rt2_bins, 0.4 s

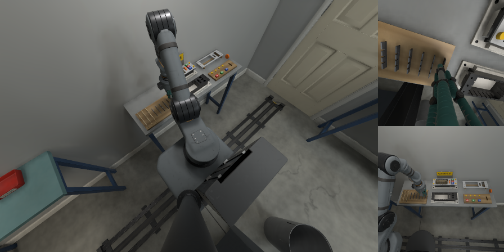R 521 -147 37, 0 0 -100, 87 -50 0, 19. Base. Camera -14 130 799, 32 -27 -91, -64 -77 0

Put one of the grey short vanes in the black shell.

0 128 128 118 128 128 128 255 128 128 128
